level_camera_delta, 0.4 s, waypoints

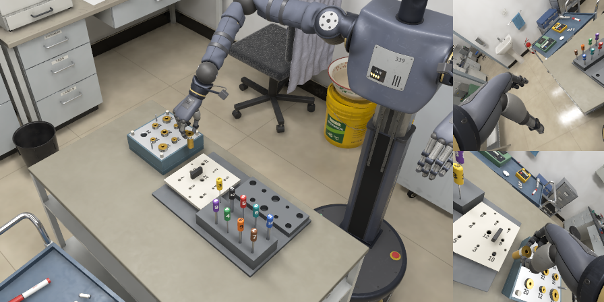R -129 1129 1282, 1 100 0, -72 1 -69, 13, tips 15 27 124, 15 65 125, 6 45 63, -10 42 56, -22 42 51. L 492 802 825, 0 100 0, 75 0 67, 96, tips 15 12 123, 21 -106 124, 4 -106 125, -13 -107 122, -28 -104 102. Base. Camera 2143, 0 69 73, 100 0 0

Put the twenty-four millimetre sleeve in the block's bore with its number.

R365486570500522501487t501513497i502487496m500499500r500500500l501500501 L500500500 B500500500
